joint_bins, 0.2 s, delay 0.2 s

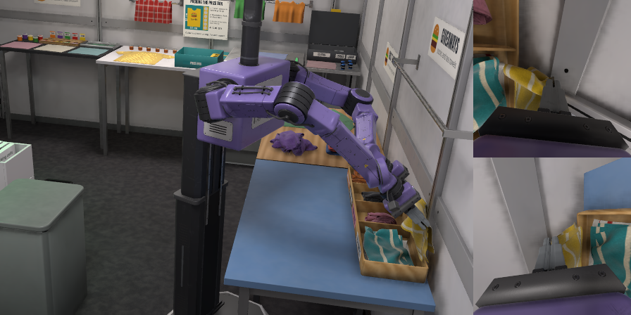R joints 108 12 37 80 -130 -24 9, 701 -70 980, 72 24 -66, -59 -30 -75, 3. L joints 76 22 82 90 -127 -103 44, 636 99 987, 76 32 -56, 52 21 83, 2. Torso joints 840. Base. Camera 887 -1567 1709, -45 81 -37, 86 50 6

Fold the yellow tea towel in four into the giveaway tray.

120 130 132 127 119 125 132 10 123 126 126 125 123 131 130 8 128 128 128 128
